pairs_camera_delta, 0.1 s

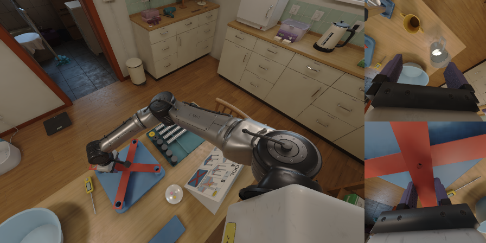R -336 222 697, 0 58 81, -4 81 -58, 39. L -311 534 232, 0 58 81, -38 75 -54, 94. Base. Camera 808, 0 -58 -82

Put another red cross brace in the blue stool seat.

R: position x=+0 y=+8 z=+12 rotation rx=+0.1 ry=+0.0 rz=+0.0 grip=-11 | L: position x=+0 y=-1 z=+0 | base forward=+0 left=+0 turn_left=+0.0
